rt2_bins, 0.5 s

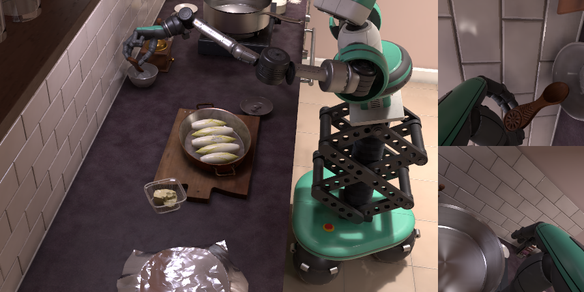R 458 -220 286, 35 -6 -94, 92 -16 35, 96, tips 15 -12 123, 21 106 124, 4 106 125, -13 107 122, -28 104 102. L 826 263 139, 34 70 -63, -94 31 -16, 32, tips 15 -22 124, 24 -68 125, 6 -69 125, -10 -43 56, -22 -42 51. Camera 314 1981 1176, 10 -78 -62, -99 -15 3

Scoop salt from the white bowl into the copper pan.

0 128 128 128 128 128 128 0 128 128 128 128 128 128 128 128 128 128 128 128 128 128 128 125 114 107 187 123 125 209 128 128 128 128 128 128 128 128 128 128 128 128 128 128 128
